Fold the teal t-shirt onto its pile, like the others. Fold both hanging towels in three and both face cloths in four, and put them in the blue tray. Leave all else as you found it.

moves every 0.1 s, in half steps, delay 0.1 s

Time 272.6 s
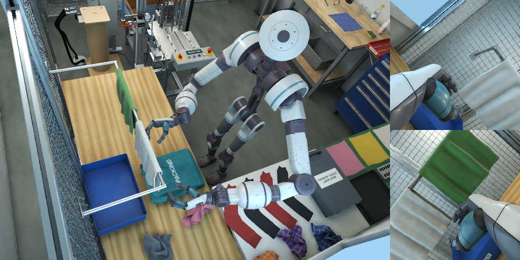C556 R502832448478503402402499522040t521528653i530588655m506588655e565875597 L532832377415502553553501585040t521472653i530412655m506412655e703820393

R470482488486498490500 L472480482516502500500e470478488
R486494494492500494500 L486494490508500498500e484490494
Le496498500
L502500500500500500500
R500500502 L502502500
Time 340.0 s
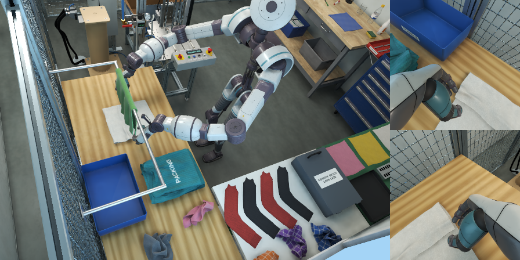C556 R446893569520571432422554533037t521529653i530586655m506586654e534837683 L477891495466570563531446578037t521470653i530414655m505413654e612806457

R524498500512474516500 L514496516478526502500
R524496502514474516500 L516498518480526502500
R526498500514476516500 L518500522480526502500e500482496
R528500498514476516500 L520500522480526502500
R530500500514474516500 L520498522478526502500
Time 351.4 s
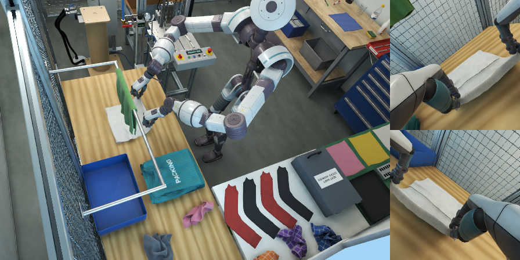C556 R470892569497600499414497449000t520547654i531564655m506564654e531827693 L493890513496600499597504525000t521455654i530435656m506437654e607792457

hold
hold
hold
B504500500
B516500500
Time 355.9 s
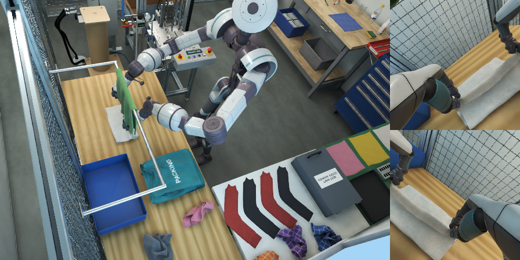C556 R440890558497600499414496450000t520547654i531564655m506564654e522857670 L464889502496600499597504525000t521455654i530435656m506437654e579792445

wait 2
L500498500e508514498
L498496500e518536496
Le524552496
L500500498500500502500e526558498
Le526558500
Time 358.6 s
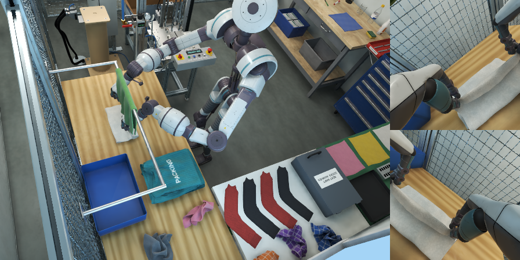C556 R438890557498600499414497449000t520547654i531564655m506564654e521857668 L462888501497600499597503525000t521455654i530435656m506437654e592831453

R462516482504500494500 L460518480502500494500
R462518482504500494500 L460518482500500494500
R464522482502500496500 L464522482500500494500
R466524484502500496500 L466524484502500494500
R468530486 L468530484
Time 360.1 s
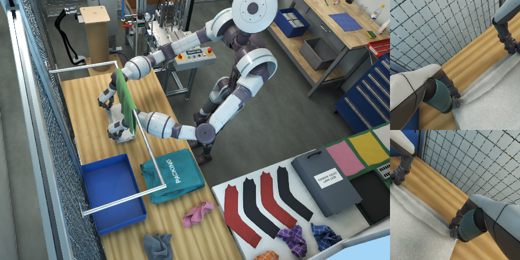C556 R421907548506600503414507449000t520547654i531564655m506564654e514853647 L444905493507600502597493525000t521455654i530435656m506437654e576833466

hold
hold
R498500500500500502500i497477489m501490495 L498500498t505464485i498526489
R496500498t504524490i498490495m500499497 L494500496498500502500t503477491i499514494m500500498
R494500498500500504500t502498498i499510500m500514500 L494500498498500504500t501501497i500492499m500486500
R494498498498500504500t501480499i499522500m500524501 L494500498t501518499i499477500m500479501
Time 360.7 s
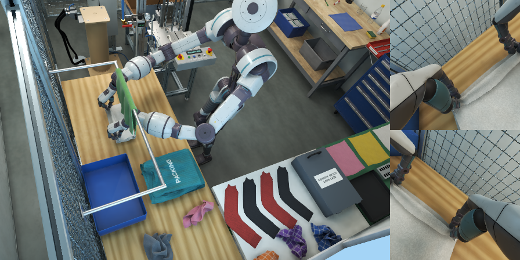C556 R420907548505600503414506449000t520548654i531566655m506566654e514853647 L443905492506600501597494525000t521455654i531435656m506435653e576833466

R494500498498500504500t502475500i499525499m500521501 L496500498498500504500t501523500i499473499m500475501e498494498
R494500496498500504500t500478500i499521499m500515500 L494498498m500483501
R492500496t500491500i500509499m500506500 L492498496498500504500t500508500i500492499m500492500
R490502496498500502500t500499500i500502500 L488502496t500501500i500499500
R486500494498500504500 L488502496498500504500
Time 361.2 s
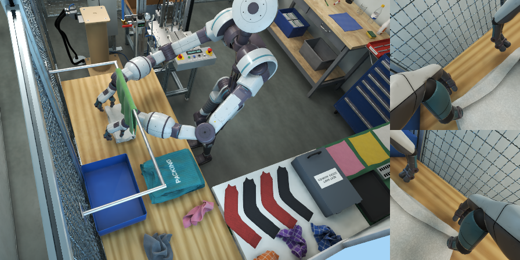C556 R418907547502600502414503449048t521524653i530592654m506591654e514853647 L441905492503600500597498525047t522476653i530408654m506409654e576833466

R486498494i500499500 L486498494
R488500496500500504500 L488500494498500504500
R488500496498500504500 L488500494500500504500
R488500496498500504500 L488500494500500504500
R488500496498500504500 L488500494498500504500
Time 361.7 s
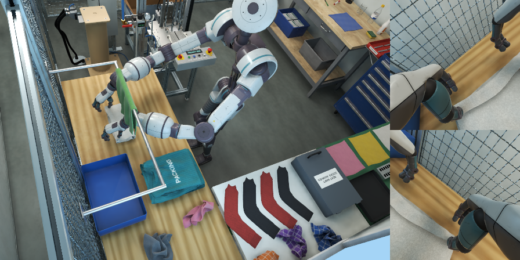C556 R415907546499600500414499449046t521525653i530591654m506591655e514853645 L438905490500600499597501525047t522476653i530409655m506409654e574833467

R488500494498500504500 L486500496498500504500
R488500496498500504500 L488500496498500504500
R492498496
R498500498500500502500
R500500500
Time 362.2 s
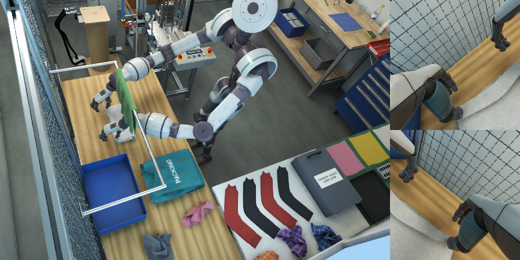C556 R412907544496600499414496449046t521525653i530591654m506591655e513852644 L435905489497600497597504525047t522476653i530409655m506409654e573833468

hold
hold
hold
R496502498498500502500 L496502498500500502500
R490504496 L490504496500500504500
R484506494496502504500 L484506492500500506500
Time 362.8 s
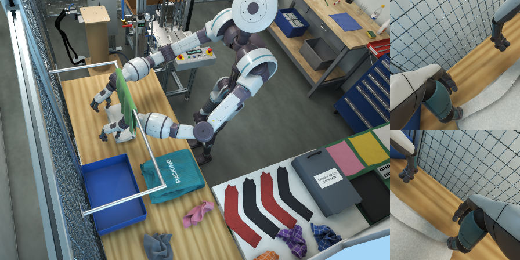C556 R412907544495600499414495449046t521525653i530591654m506591655e513852644 L435905489496600497597504525047t522476653i530409655m506409654e573833468

R478506490494502504500 L480506490500498508500
R478506490494500504500 L478508490500498508500
R476504492496500506500 L478508490500500508500
R476504492496500508500 L476504490498500508500
R478506490 L478504490498500506500
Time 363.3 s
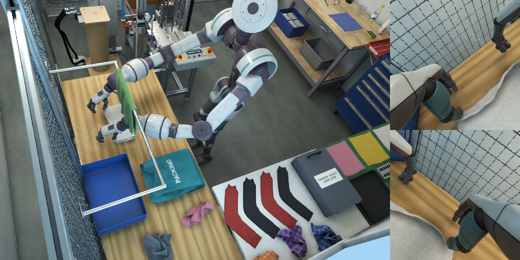C556 R406908542492600495414490450046t522525653i530591654m506591655e513852640 L429907486490599498596510526047t522476653i530409655m506409654e571835471

R478504490498500504500e492490486 L476504494498500506500
R478502490498500506500e492490488 L478504490498500506500
R480504494 L482504492
R486502494498500504500 L486502494500500504500
hold
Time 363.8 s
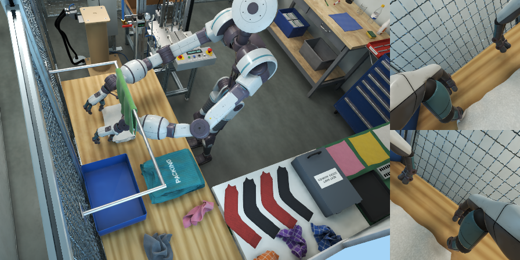C556 R400910539488599493415486450046t522525653i530591654m506591655e511850636 L424908484486599496596515525047t522476653i530409655m506409654e568835474

hold
R500500502
hold
hold
R508486502 L506486502
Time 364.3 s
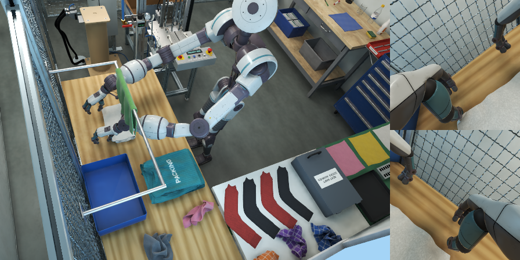C556 R399909539486599492415484450046t522525653i530591654m506591655e511849636 L422908484484599496595516526047t522476653i530409655m506409654e568835475

R516470504500500498500 L516468506500500498500
R534454512 L532454512e526484462
R552452519502500498500 L550454521500502496500
R566468525502500496500 L566468527
R572484525 L572482533502500494500
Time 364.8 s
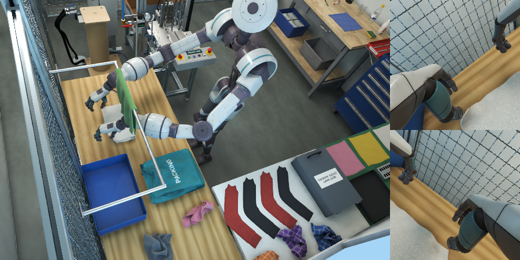C556 R406901542487599493415485450046t522525653i530591654m506591655e513851643 L429900486485599496596515525046t522475653i530409655m506409654e573833468

R576496529502498496500 L574496533502500494500
R574496529502498496500 L572496533e548506467
R574496531502500494500 L574498533502500494500
R576502531504500494500e525514552 L576502533
R574514529504500494500e525514548 L574514531502500494500
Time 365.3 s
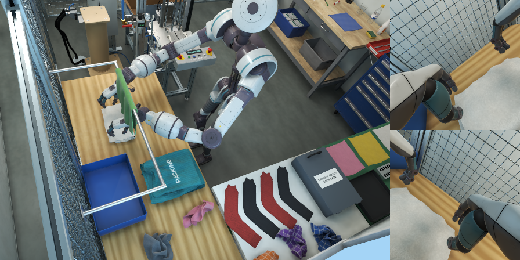C556 R425898549489599494415488450046t522525653i530591654m506591655e521859659 L448897494488599496596512525046t522475653i530409655m506409654e587835459

R566528527504500494500 L568528529502502492500
R550536519502500494500 L550536523502502492500
R528530512502500494500 L530532512502500494500
R512518504 L512520506
R504508500
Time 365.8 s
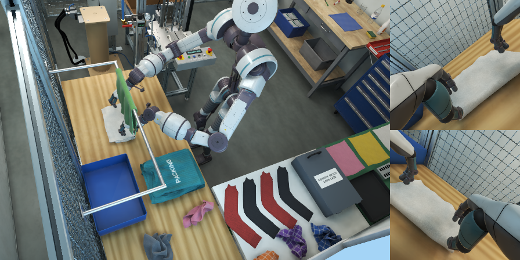C556 R440904555493600496414492450046t522525653i530591654m506591655e527863668 L463902501492600498597508525046t522475653i530409655m506409654e596839456

hold
hold
R502502500 L502502500
R502510500 L502508500
R504518502 L500516500
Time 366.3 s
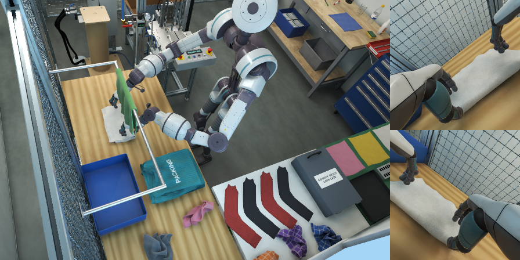C556 R441905556494600496414493449046t522525653i530591654m506591655e528863668 L464904501493600498597507525046t522475653i530409655m506409654e596839456

R504522502 L500522502
R504522502 L500522502
R506520502 L500520500
R506520502 L500520500
R504520500 L502520500
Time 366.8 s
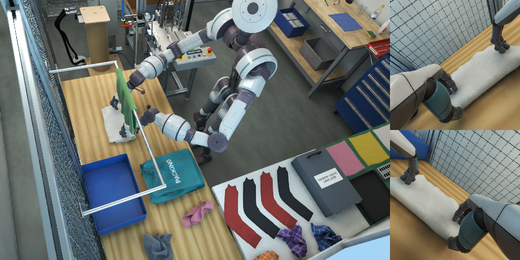C556 R442910556494600496414493449046t522525653i530591654m506591655e530864668 L464909501494600498597507525046t522475653i530409655m506409654e596841458

R504522500 L502520500
R502518500
L502510500t499500500
R502510500 L500508500m500500501
Lm500500501
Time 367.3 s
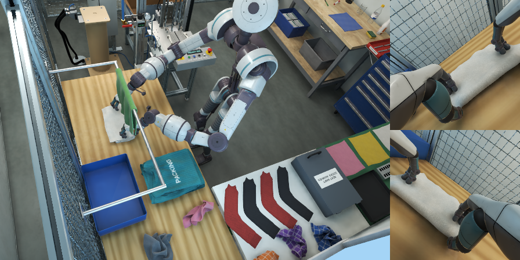C556 R443913556493600496414492450047t522525653i530592654m505592654e531865668 L464911501493600498596508525047t522475653i530408655m506408654e597842459

Ri500499501m501499500 L500508500
Lm500500501
R500508500m501498500
R500506500i501498500 L500506500i501501500
Lt500499500
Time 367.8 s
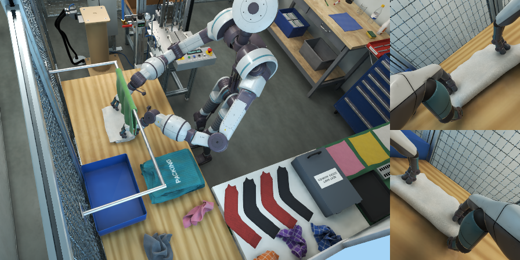C556 R443913556493600496414492450046t522525653i530592655m506592654e531865668 L464911501492600498596508525047t521476653i530408655m506408654e597843458

Rm500499501
hold
Li500501500
Li500502500
Ri500498499m499499500
Rt500502500i500496499m499497500 Lt500498500i500503500m500502501
Rt500505500i500494500m500494500 Lt500495500i500505500m500505500
Ri500496500 L500508500i500506500m500506500
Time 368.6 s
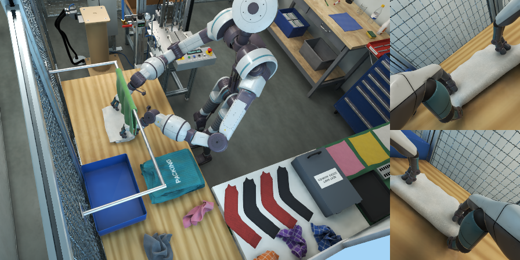C556 R443913556493600496414492449044t522526653i530590654m506590655e531865668 L464910501492600498596508525045t521474653i530409655m506409655e597843458

Rt500504500i500495500m500495500 Lt500495500i500506500m500506500
Rt500504500i500494500m500495500 Lt500495500i500506500m500506500
Rt500504500m500495500 Li500507500m500506500
R502510502t500504500i500494500m500495500 L502510500t500495500i500507500m500506500
Rt499504500i500493500m500494500 Lt500495499i500508499m500506499
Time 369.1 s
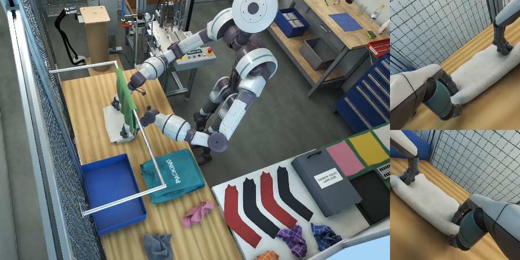C556 R443912556493600496414492449032t522532653i530585655m506584655e531865668 L463910501492600498596508525032t522468654i530416655m506416655e597842458

Rt499505500i500493500 Lt500495499i500509499m500501499
R500510502i500492500m500494500 Lt499495499i500508499
Rt500506500i500497499m500499500 Lt499496500i500502499
Rt500506500
R502510502t500507499 Lt500496500m500499501
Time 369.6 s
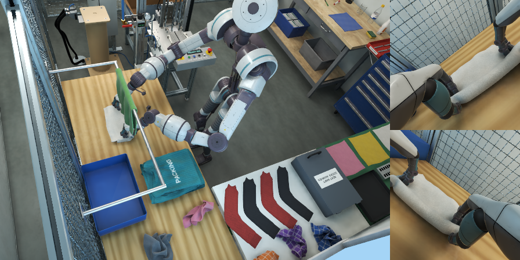C556 R443912556493600496414492449024t522535654i530580656m506580655e531865668 L463910501492600498596508525025t522464653i530421655m506418654e597842458

Rt500508499 Lt500495500
R500508502t500508499 Lt500494500i500501500
Lt500494500
R500510502t500513496i500490497m500495498 Lt499493499
Rt502524491i499482494m500490496 Lt499493499
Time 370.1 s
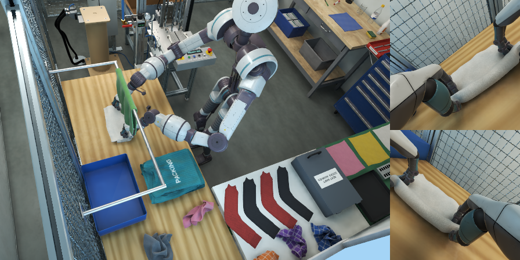C556 R443912556493600496414492449020t522540654i530581655m506581655e531865668 L464910501492600498596508525022t522460654i530419655m506417654e597843458

Rt503533486i499476492m500487495 Lt500497499
Lt501486496i500509498m500504499
Rt503528488m501491497 Lt502474490i500517494m500508497
Lt503466486i499523492m500511496
Lt503472488
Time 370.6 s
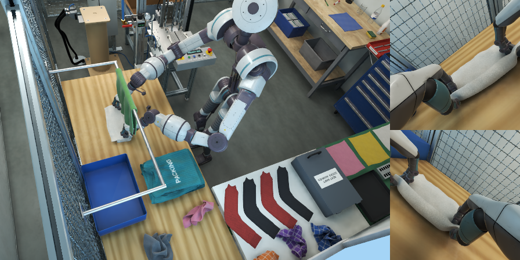C556 R443912556494600496414492449009t523546652i529575654m506576653e531865668 L464910501493600498596508525010t523451652i530423654m506420653e597842458

R500510504t502529488m500491497
hold
hold
Ri500481493 L502512498m501507498
hold
hold
hold
Lt503474488m500507497
hold
L502510498
hold
hold
hold
L502512498
hold
L502510498
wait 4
L502512498
hold
hold
R500496504500500502500 L504498498500500502500
R502480504498500506500 L508482500498500506500
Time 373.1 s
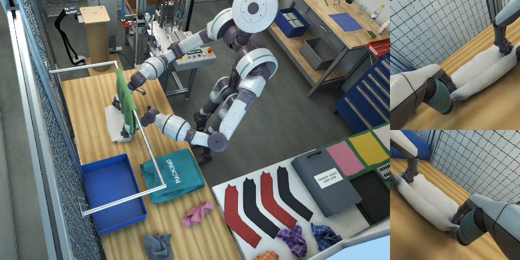C556 R443912556494600496414492449009t523546652i530575654m506576653e531865668 L464910502492600498597508525007t523450651i529423654m506422653e597843459

R504456506496500510500 L510458502496500510500
R506438506494500514500i499481493m501491497 L512438502496500514500
R508432506492500514500 L514432504496500514500e524486480
R510438506492500514500t502529488 L518438504496498514500e526488480
R510438504492500516500i499480493 L518440504496500518500e530492482
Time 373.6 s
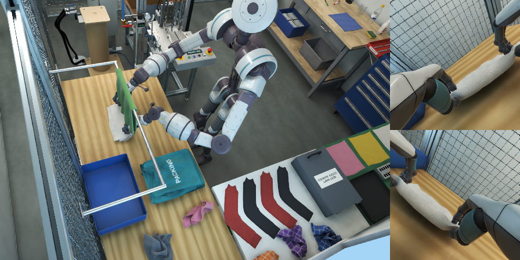C556 R444900557484598491415481450008t523546652i530575654m506575654e533865673 L466898502482598495595518525007t523449651i529423654m506422653e602841455

R514442502490500518500m500490496 L518444500496500520500e538498484
R518442500488500520500 L522444498494500524500i500521492e542500485
R522440500488500522500 L524440496494500526500
R524440496486500524500t503529487i500479492 L526440494494500526500
R524440494486500524500 L524442490494500526500
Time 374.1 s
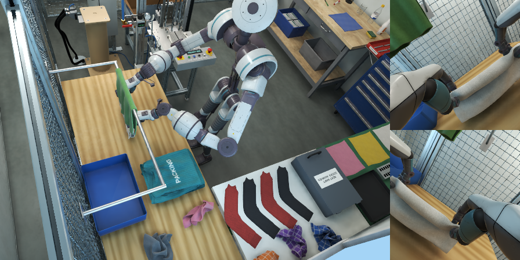C556 R447882556467593481420462453008t523547652i529575654m506575654e538866679 L470881502463592490589538523006t523449651i529422654m506422653e612840450

R524444490486500524500 L522444488494500526500
R522446488486500524500e532520500 L522446486492500526500e544498487
R522448482486500524500e532522492 L522448482492500526500e544496487
R522450474486500524500e534528480 L520448474494500528500e550498489
R522452466486500526500 L522452464494500528500e554498489
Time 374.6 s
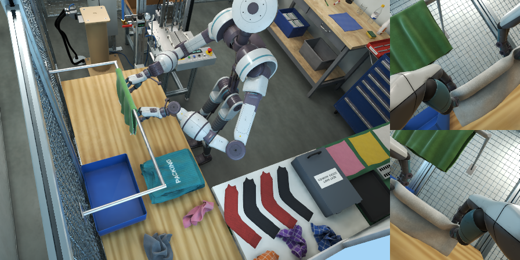C556 R452866553449580469431440459007t523548652i529575655m506576654e546871680 L475864498443580485578559520006t523448650i529422655m506422653e623840447

R522454460486500526500 L523458458494500526500t503477490
R521458454488502524500 L523460454494500526500
R519464452488502522500t502528488 L521464452494500524500
R517472458490500518500 L517474458494500520500m501508497
R512482468492500514500 L510482468496500516500
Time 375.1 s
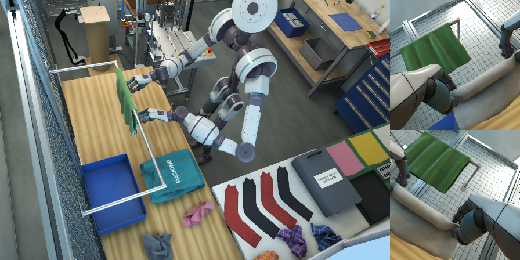C556 R457853542433564461445423467007t523548652i529576655m506576654e555880669 L480851488426564480562577516005t523447650i529421655m506421653e637838444

R504492484 L504492482
Rm501489495
R500500500498500502500
R500502500
hold
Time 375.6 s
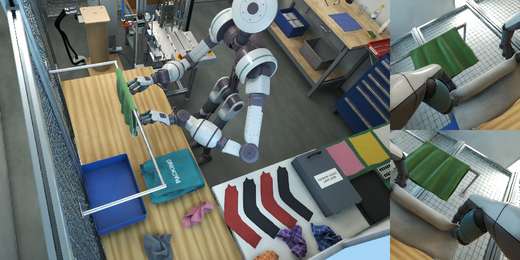C556 R458850538430558459450419470007t523549652i529576655m506576655e559883663 L481848483422558479557581515005t523447650i529421655m506421654e642839444

hold
hold
hold
hold
hold
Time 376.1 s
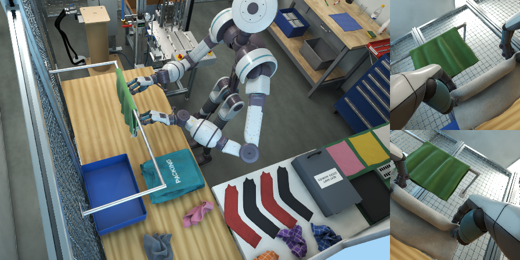C556 R458850538430558459450419470007t523549652i529576655m506576655e560883663 L481849483422559479557581515005t523447650i529421655m506421654e642839444

hold
hold
hold
L498500500
hold
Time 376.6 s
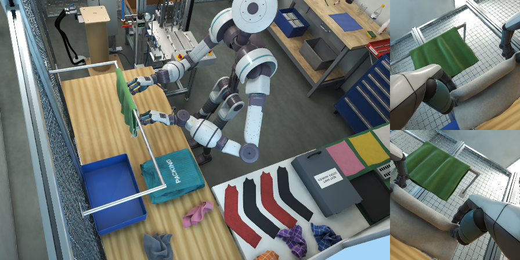C556 R458850538430558459450419470007t523549652i529576655m506576655e560883663 L481849483422559479557581515005t523447650i529421655m506421654e642839444

hold
hold
hold
hold
hold
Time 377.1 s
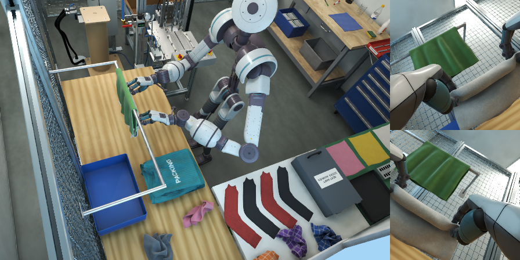C556 R458850538430558459450419470007t523549652i529576655m506576655e560883663 L481849483422559479557581515005t523447650i529421655m506421654e641839444

R498500500
hold
R500500500
hold
hold
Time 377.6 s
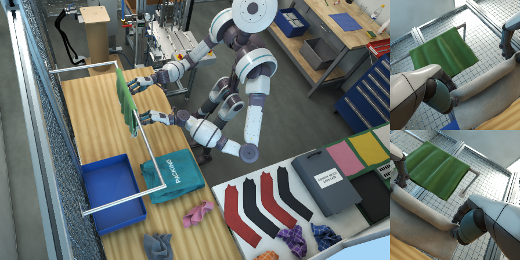C556 R458850538430558459450419470007t523549652i529576655m506576655e559883663 L481849483422559479557581515005t523447650i529421655m506421654e641839444

hold
hold
hold
hold
B501504501
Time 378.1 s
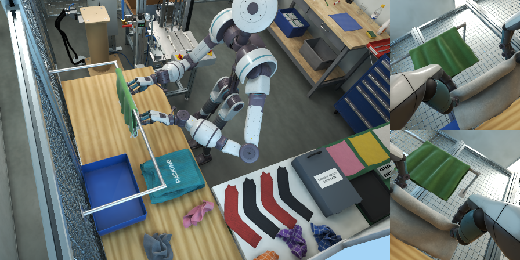C556 R458850538430558459450419470007t523549652i529576655m506576655e560883663 L481849483422559479557581515005t523447650i529421655m506421654e641839444

B503511504
B506519507
B508525510
B509530511
B509533512
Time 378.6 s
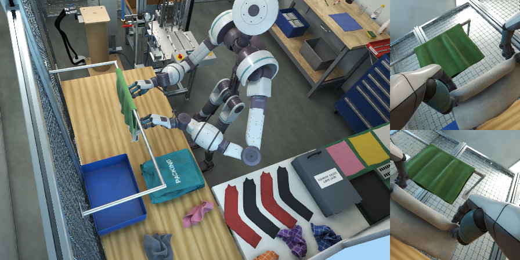C556 R460850528430558457451418470007t523549652i529576655m506576655e559883655 L484848474422559478556581516005t523447650i529421655m506421654e645839437

B509533512
B509531511
B508528510
L500500502 B507523508
B505515506
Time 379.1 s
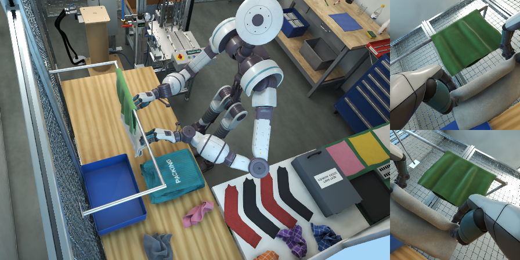C556 R465850503432558455452419467007t523549652i529576655m506576655e559883634 L491849450423559475556581518005t522447650i529421655m506421654e653839421

B502507503
Lt503478490
B500500500
B501502501
B501504501
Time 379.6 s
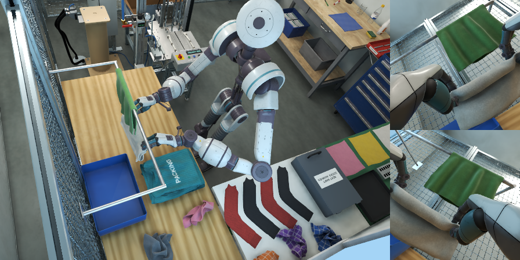C556 R466850498433558454452419467007t523549652i529576655m506576655e559883629 L493849445423558474555581519005t522447650i529421655m506421654e656839417

L500502492500500502500 B502505502
B502505502
B502506502
B502507502
B502508503
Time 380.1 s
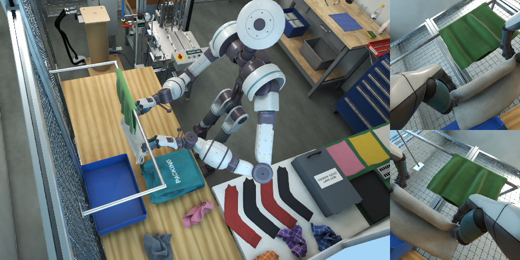C556 R467850494433558454453419467007t523549652i529576655m506576655e559883626 L494849441423558473555581519005t522447650i529421655m506421654e657839415

B502508503
B503509503
B503510503
B503510504
B503510504
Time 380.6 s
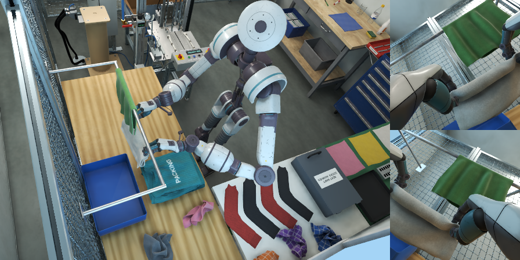C556 R469850488434558453453419466007t523549652i529576655m506576655e559883621 L496849435423558472555581520005t522447650i529421655m506421654e660839410

B503510504
B503510504
B503510504
B503511504
B503511504
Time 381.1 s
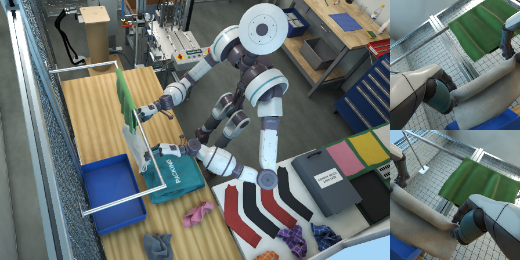C556 R471850480434558452453419465007t523549652i529576655m506576655e559883614 L499849428424558471554581521005t522447650i529421655m506421654e663839405

B503510504
B503509503
L500500502 B503509503
B503509503
B502508503
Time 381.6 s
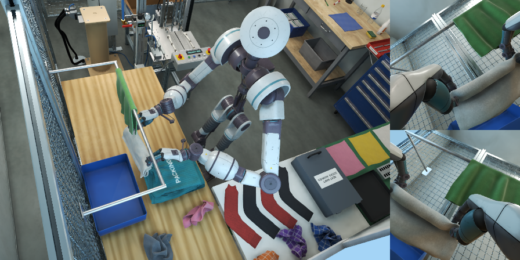C556 R473850472435558451454419465007t523549652i529576655m506576655e559883608 L502849420424558470554581521005t522447650i529421655m506421654e666839400

B502507503
B502506502
B502506502
B501505502
B501504502
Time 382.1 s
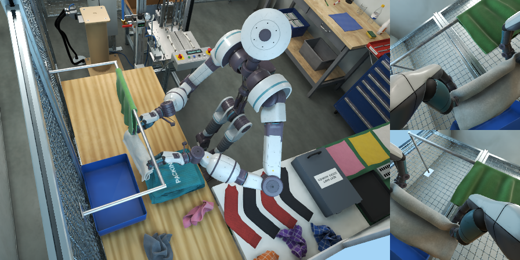C556 R474850467435558450454419464007t523549652i529576655m506576655e559883603 L504849416424558470554581522005t522447650i529421655m506421654e668839397

B501503501
hold
hold
hold
B500501500
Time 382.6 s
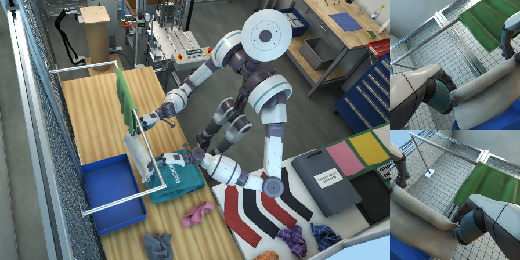C556 R475850465436558450454419464007t523549652i529576655m506576655e560883602 L505849414425558469554581522005t522447650i529421655m506421654e669839396

B501502501
B501502501
B501503501
B501503501
B501504501
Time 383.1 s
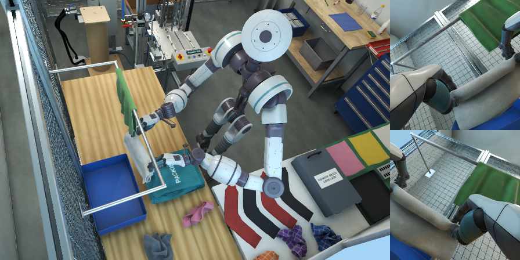C556 R475850464436558450454419464007t523549652i529576655m506576655e560883601 L505849412425558469554581522005t522447650i529421655m506421654e670839395

B501504502
B501504502
B501505502
B502505501
B502505502
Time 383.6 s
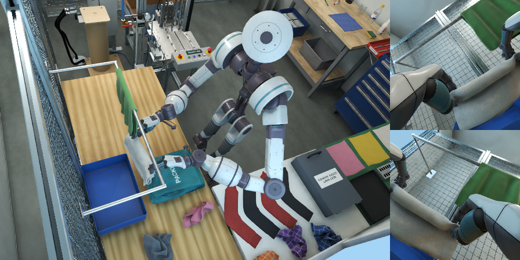C556 R476850461436558450455419464007t523549652i529576655m506576655e560883598 L507849410425558469553581522005t522446650i529421655m506421654e671839393

B502505502
B501505502
B501505502
B501505502
B502505502
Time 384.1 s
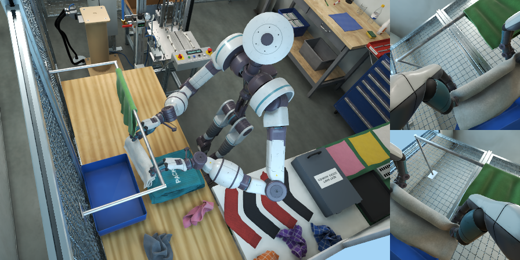C556 R478850457436558449455419464007t523549652i529576655m506576655e560883595 L508849406425558468553581523005t522446650i529421655m506421654e673839390

B502504501
B501504501
B501504501
B501503501
B501502501
